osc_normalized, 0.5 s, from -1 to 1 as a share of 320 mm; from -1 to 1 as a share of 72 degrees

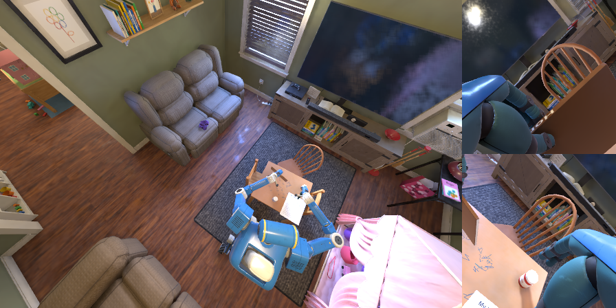R 583 -176 824, 0 0 -100, 100 0 0, 96, tips 15 -12 123, 21 106 124, 4 106 125. L 701 63 734, 38 -13 -92, -87 28 -40, 2, tips 15 -38 124, 21 -55 124, 5 -55 125. Base. Camera -74 251 2292, 40 22 -89, 52 -86 3

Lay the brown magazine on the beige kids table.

[0.000, 0.000, 0.000, 0.000, 0.000, 0.000, -1.00, 0.000, 0.000, 0.000, 0.000, 0.000, 0.000, 0.000, 0.000, 0.000, 0.045, -0.064, -0.244, -0.006, -0.031, -0.090, 1.00, 0.000, 0.000, 0.000, 0.000, 0.000, 0.000, 0.000, 0.000, 0.000, 0.000, 0.000, 0.000]
